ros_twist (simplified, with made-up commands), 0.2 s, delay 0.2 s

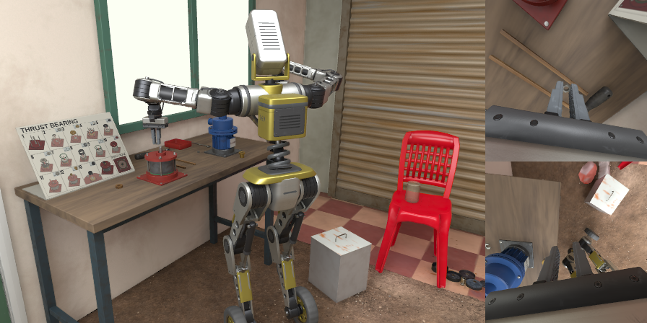R 419 -250 262, 0 0 -100, -67 -75 0, 24. L 464 394 112, 0 0 -100, 57 82 0, 12. Base. Camera -1360 750 591, 87 -39 -31, -41 -91 0

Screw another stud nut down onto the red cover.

right_twist: {linear: {x: 0.000, y: 0.000, z: 0.000}, angular: {x: 0.00, y: 0.00, z: 0.00}}
right_gripper: {position: 0.024}
left_twist: {linear: {x: -0.126, y: 0.052, z: 0.066}, angular: {x: -0.01, y: 0.00, z: 1.27}}
left_gripper: {position: 0.000}
cmd_vel: {linear: {x: 0.000, y: 0.000}, angular: {z: 0.00}}
